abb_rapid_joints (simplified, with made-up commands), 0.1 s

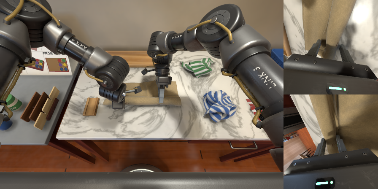R joints 96 -5 -137 63 -66 61 -117, 482 -94 851, -60 1 -80, 80 0 -60, 34. L joints 101 6 -123 121 -65 -28 112, 478 98 849, 40 0 -91, -91 0 -40, 61. Torso joints 705. Base. Head 0 54. Camera 123 0 1391, 58 0 -81, 0 -100 0
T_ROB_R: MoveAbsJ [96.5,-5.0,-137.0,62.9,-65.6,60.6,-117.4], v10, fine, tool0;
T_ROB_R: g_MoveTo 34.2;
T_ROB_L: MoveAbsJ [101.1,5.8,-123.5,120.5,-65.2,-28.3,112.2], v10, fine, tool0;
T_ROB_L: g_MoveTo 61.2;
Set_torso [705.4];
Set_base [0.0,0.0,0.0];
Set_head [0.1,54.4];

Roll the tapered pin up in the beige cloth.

T_ROB_R: MoveAbsJ [96.5,-4.9,-137.0,62.9,-65.6,60.7,-117.5], v10, fine, tool0;
T_ROB_R: g_MoveTo 28.5;
T_ROB_L: MoveAbsJ [101.0,5.8,-123.5,120.5,-65.2,-28.3,112.2], v10, fine, tool0;
T_ROB_L: g_MoveTo 58.2;
Set_base [-0.1,0.0,0.0];
Set_head [0.2,54.4];
